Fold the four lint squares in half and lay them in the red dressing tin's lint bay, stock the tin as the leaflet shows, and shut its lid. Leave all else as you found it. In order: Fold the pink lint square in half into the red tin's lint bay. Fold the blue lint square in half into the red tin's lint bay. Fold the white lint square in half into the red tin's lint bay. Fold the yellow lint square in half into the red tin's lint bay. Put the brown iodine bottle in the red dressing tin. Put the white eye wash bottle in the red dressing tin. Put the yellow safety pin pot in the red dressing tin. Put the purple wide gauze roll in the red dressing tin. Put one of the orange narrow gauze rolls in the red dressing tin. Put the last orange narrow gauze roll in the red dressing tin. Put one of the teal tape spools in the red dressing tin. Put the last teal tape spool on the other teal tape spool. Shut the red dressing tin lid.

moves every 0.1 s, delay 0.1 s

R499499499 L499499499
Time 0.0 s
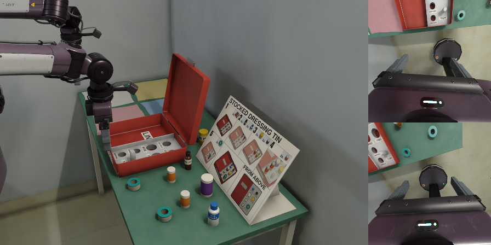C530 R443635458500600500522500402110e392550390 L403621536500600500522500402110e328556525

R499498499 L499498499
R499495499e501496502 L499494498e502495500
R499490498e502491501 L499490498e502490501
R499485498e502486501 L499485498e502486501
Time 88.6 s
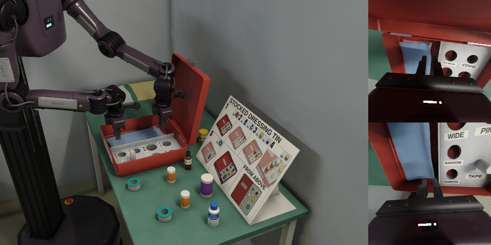C530 R428696554492598519538520410016e348630519 L474696574492598519539521410016e421611610

Le516483498
Le515483497
R499495497499501499540 L498494500498502500540e511489503
R500486490496505499540 L497485501495505499540e504497515
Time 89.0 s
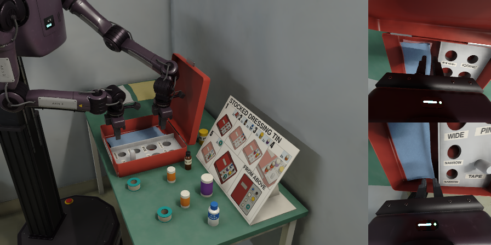C530 R428695553493598518538520410016e348630518 L474695574493598518538520410016e426606611

R499481483493508499540 L497479502493508498540e506496526
R499481480493510499540 L493480504493511499540e513485531
R500482478493512499527 L489482505494512500540e513481533
R503482475493513498500 L487482504494513499527e507486533
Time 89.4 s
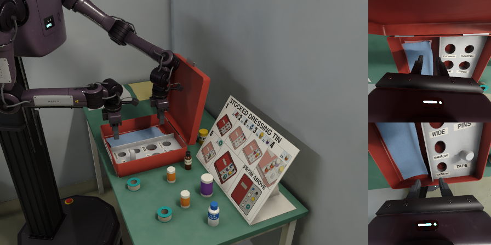C530 R429686545496600509524510403060e345630514 L472686575497600509524510403047e430601625

R504483474493514498500 L486482503493514499500e502490532
R504484475494514498500 L485483503494514499500e501490528
R505485476496514498500 L484484503495514499500e501488524
R506486477498514499500 L483486502497514499500e503487517
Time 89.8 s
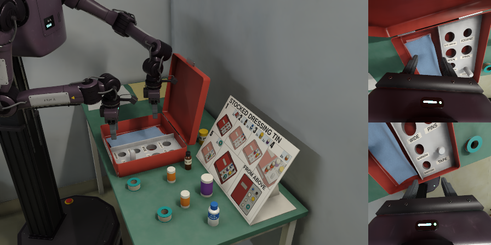C530 R431679533500600501502501400060e344630510 L465679577500600501503501400060e430597639

R508488479499514500500 L483488501499515500500e505486511
R509491480499514500500 L481491500500514501500e505488507
R510493481500514500500 L480493499500514500500e505488506
R511496483500514500500 L478496498500514500500e505488504
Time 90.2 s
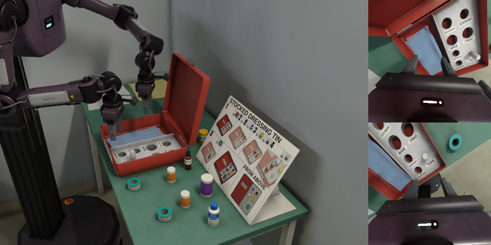C530 R435675524500600500480500402060e347631512 L457675577500600500480500402060e432591644

R511498485499514500500 L477498496500514500500e505489501
R511499486499514500500 L477499494500514500500e506490498
R511500488500514500500 L478499493500514500500e507490495
R512500490500514499500 L478499491500514500500e507490492
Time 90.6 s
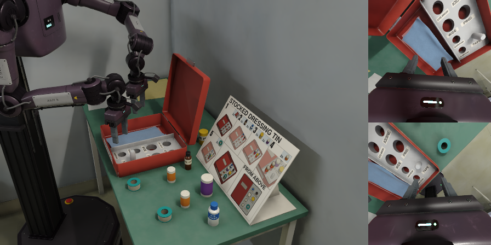C530 R441675518499600500460500409060e351632511 L448675575500600500460500409060e435586644

R512499491500514499500 L477499489500514500500e508489490
R512499493500514500500 L477500488500514500500e509489487
R511500495500514500500 L477500487500514500500e509490483
R511499496500514499500 L478499486500514501500e508492482
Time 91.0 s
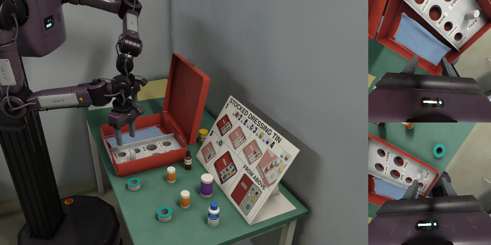C530 R446675515500600500440500420060e357632510 L438675570500600500441500420060e438581639

R510499497500514500500 L479499484500514500500e506497481
R509499499500514500500 L479499482500514500500e504501479
R507500500499513500500 L481499482500514500500e505496477
R506499500499512499500 L484499484500512500500e506491476
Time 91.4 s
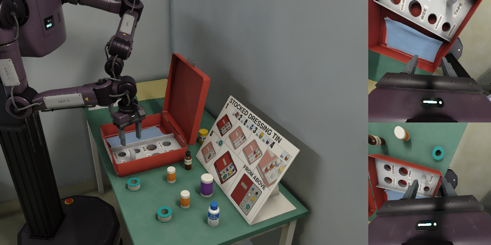C530 R451675514499600500425499434060e361631509 L429675562500600500424500435060e441580629

R504499501500510499500 L487500486500510500500e504494480
R503499501500507500500 L491500489500507500500
R502499501500505500500 L494499493500505500500
L496499497
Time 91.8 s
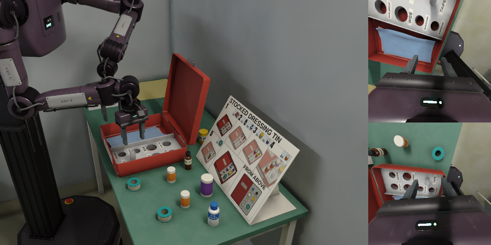C530 R453675514500600500417499444060e363631508 L425675557500600500417500444060e442579623

hold
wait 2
R499500501
B500500501
B499501507
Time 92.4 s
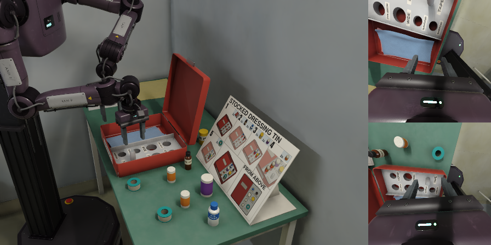C530 R453675515500600500417500444060e363631508 L425675556500600500417500444060e442579622

B498504518
B497506531
B496508543
B495511552
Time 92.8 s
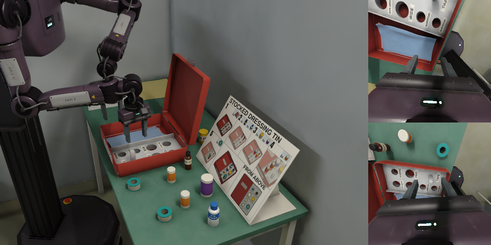C530 R455675524500600500421500439060e367631512 L424675563500600500421500439060e435579633

B493513560
B492513567
B492513572
B492514574
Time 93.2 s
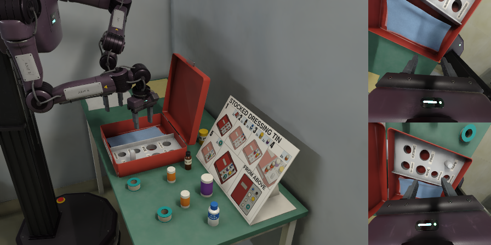C530 R459675552500600500434500424060e374631524 L421675585500600500434500424060e417579656

B492515574
R499499500 B492514572
B493513568
B493512563
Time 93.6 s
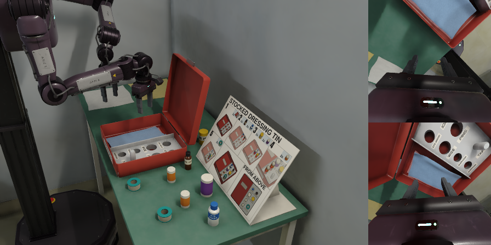C530 R455675584500600499453499412060e380631537 L411675608500600500453500412060e392579676

B494511555
B495509546
B497507535
B498505523
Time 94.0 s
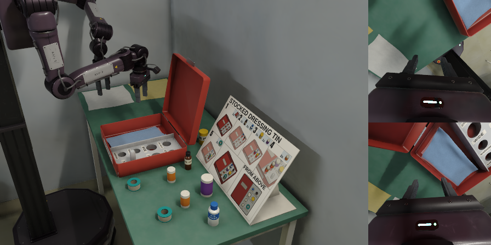C530 R449675606500600499468499405060e382631547 L401675623500600500468500405060e373579686

B499502511
hold
hold
hold
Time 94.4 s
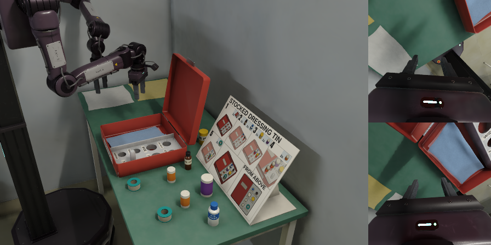C530 R447675610500600499471499404060e382631548 L399675625500600500471500404060e371579687

hold
hold
L498507500
L499515500
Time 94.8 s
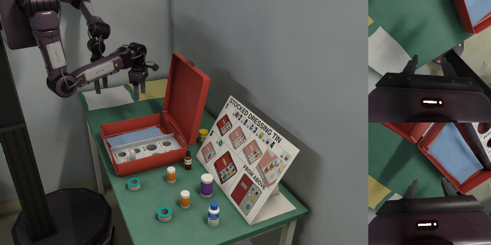C530 R447675610500600500471500404060e382631548 L399675625500600500471500404060e371579686

L499524500
L499530499
L499533499
L499532500
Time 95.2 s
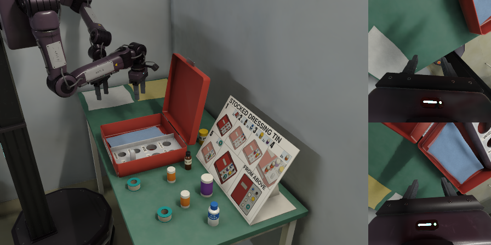C530 R447675610500600500471500404060e382631548 L399687625500600500471500404060e370586683

L499528500e500511492
L499523500
L499517500
L499512499
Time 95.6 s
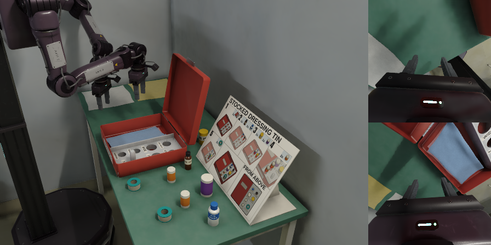C530 R447675610500600500471500404060e382631548 L399699625500600500471500404060e369591680

L499506500
L499502500
hold
hold
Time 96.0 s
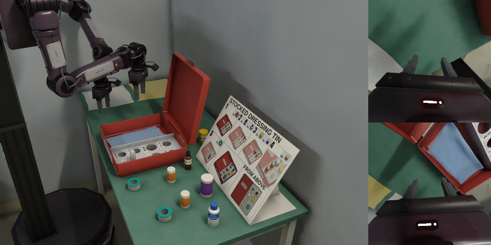C530 R447675610500600500471500404060e382631548 L399702625500600500471500404060e369592680

hold
L499499499e490512502
Le478525503
Le473529501
Le473528498
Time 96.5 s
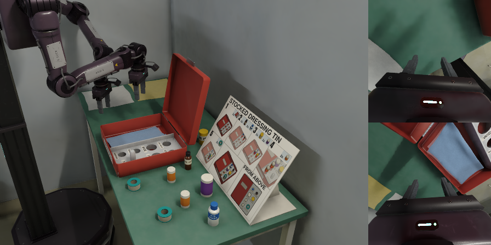C530 R447675610500600500471500404060e382631548 L399702625500600500471500404060e361600681

Le474527495
Le474526491
Le474525488
Le475524486
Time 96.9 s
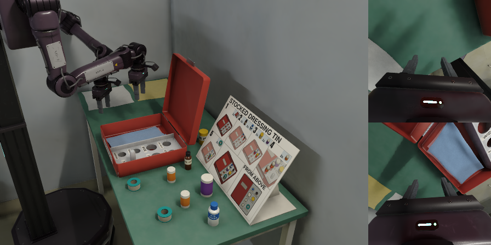C530 R447675610500600500471500404060e382631548 L399702625500600500471500404060e349612677

Le476523484
Le476521481
Le477519479
Le478517477
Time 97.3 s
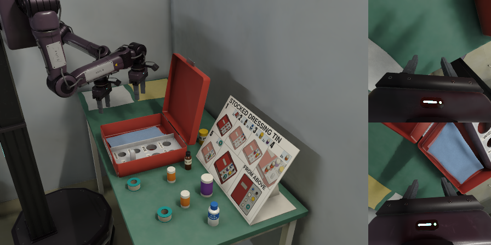C530 R447675610500600500471500404060e382631548 L399702625500600500471500404060e338622669

L500499499e478516476
Le479513475
Le480511476
Le481509478
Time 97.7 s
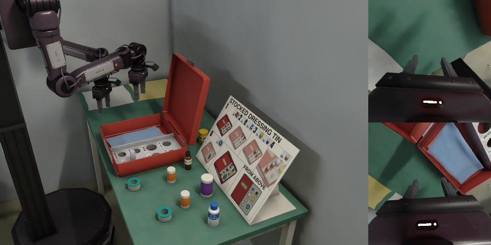C530 R447675610500600500471500404060e382631548 L399702625500600500471500404060e328628658

Le482507480
Le483505483
L499500500e486503487
Le493502494
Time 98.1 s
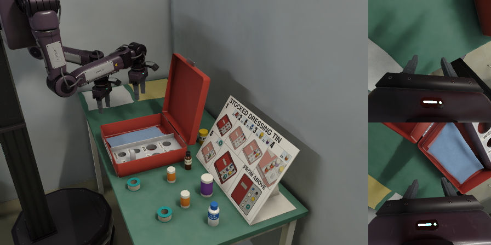C530 R447675610500600500471500404060e382631548 L399702625499600500471500404060e321630650

hold
L500499500
hold
hold
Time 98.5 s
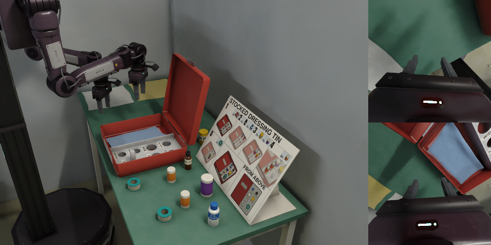C530 R447675610500600500471500404060e382631548 L399702625500600500471500404060e320631649

hold
L500500499
L502500498500500499500e498500497
L504499497e494501493
L504499497500500499500e493501492
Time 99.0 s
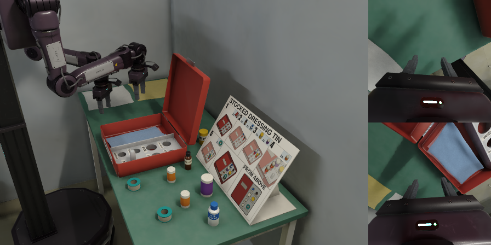C530 R447675610500600500471500404060e382631548 L401702624501600500471500404060e319631648

L503500498e492501492
Le492501492
L499499500e491501492
L498499501e491501492
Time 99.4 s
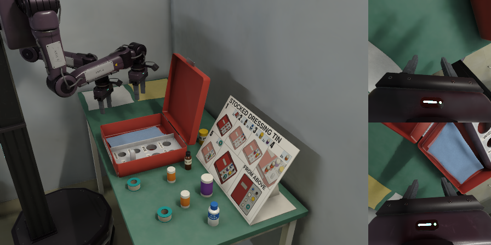C530 R447675610500600500471500404060e382631548 L402702624501600500471500404060e315631644

L495499502e492500492
L494499502501500501500e493500494
L495499501e496500495
L496500500500500501500e498500497
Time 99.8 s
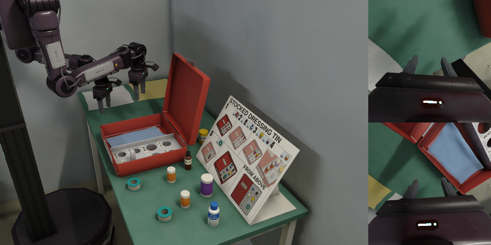C530 R447675610500600500471500404060e382631548 L400702625500600500471500404060e312631640

hold
L499500501
hold
hold
hold
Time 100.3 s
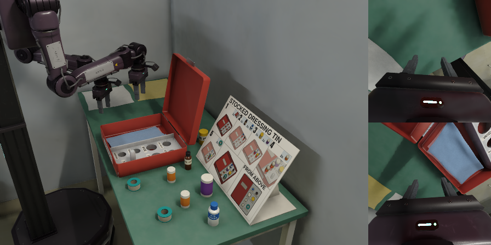C530 R447675610500600500471500404060e382631548 L399702625499600500471500404060e312631640

L499499499 B501500504
B504501513
B507502526
B510502538
B512503548
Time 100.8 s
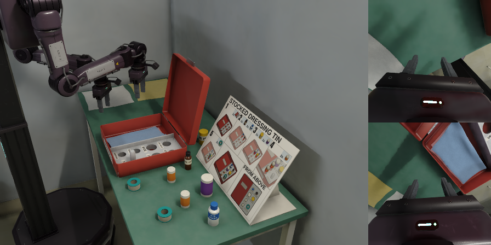C530 R447675618500600500476500403060e386631554 L398702630499600500477500403060e310631641

B515504557
B517505564
B518505570
B518505573
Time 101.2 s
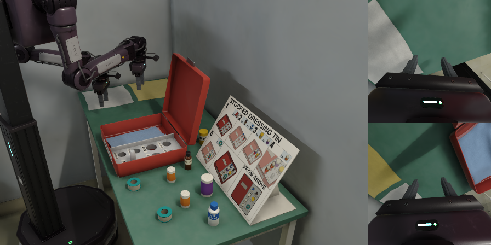C530 R443675644500600500495500400060e395631571 L393702647499600500495500400060e303631641

B519506575
B519506574
B518505571
B517505567
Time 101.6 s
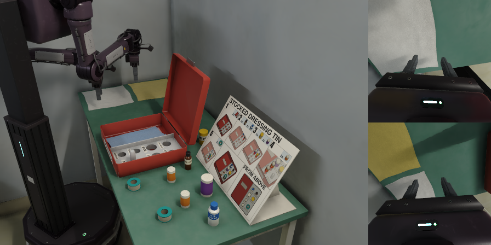C530 R432675674500600500518500402060e402631592 L382702666499600500518500402060e296631639

B516504560
B514503552
B511503542
B508502531
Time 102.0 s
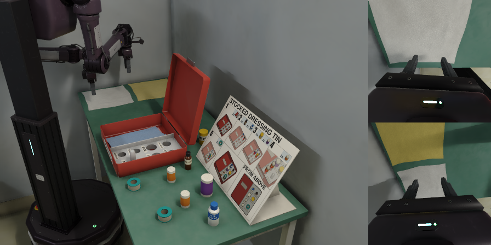C530 R418675696500600500535499406060e403631608 L371702678499600499535500406060e291631637

B505501519
B502501508
hold
hold
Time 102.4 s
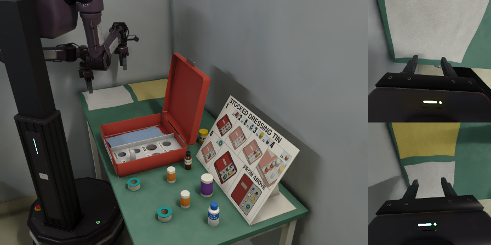C530 R413675701500600500539499408060e403631611 L367702681499600499540500408060e290631637

hold
hold
hold
hold
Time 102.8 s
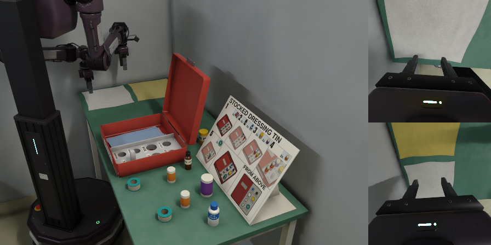C530 R414675701500600500539500408060e403631612 L367702681499600500539500408060e290631637

hold
hold
R499507499 L499502499
R499517499 L499505499
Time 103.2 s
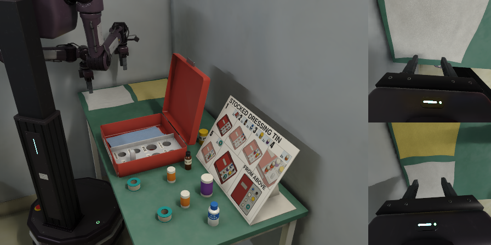C530 R413676701500600500539500408060e403631611 L367702681499600500539500408060e290631637

R498527498 L498508499
R498533498 L498510498
R498536498 L498510498
R498536499 L498510498
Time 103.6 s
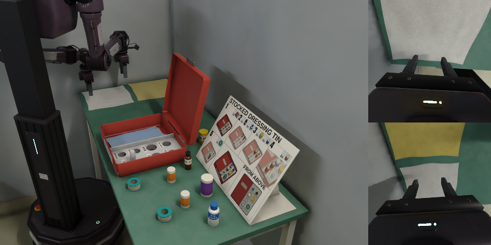C530 R413691701500600499539499408060e404631611 L367706681499600499539500408060e290631637

R498536499 L499511499501499499500
R498535499 L498511499
R499531499 L498509499
R499525499501499500500 L499508498
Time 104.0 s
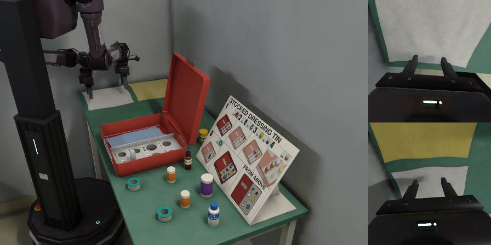C530 R412706701500600499539499408060e405631613 L366711681500600500540500408060e290631638

R499518499 L500505499
R499514499 L500504499
R499509499 L500504499
R500506499 L500504499
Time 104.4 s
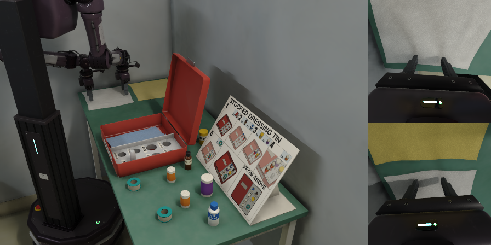C530 R412713700500600500540500408060e405631614 L366714681500600500540500408060e291631638

R500504500 L500504499
R499503499 L499504499
R499502499 L499503499
R500502499 L500502500
